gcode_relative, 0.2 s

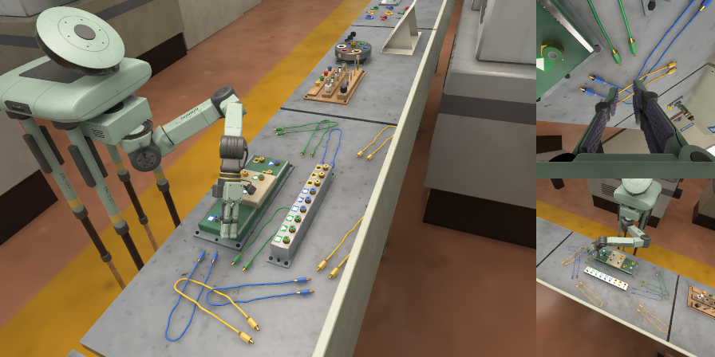R 692 -196 111, 12 -60 -79, 80 -41 44, 24. Base. Camera 1181 -772 893, -38 67 -63, 90 43 -9

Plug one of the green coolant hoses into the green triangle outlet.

G91 G1 X4.3 Y-2.2 Z-11.4 A-2.3 B5.0 C6.3 S23.8
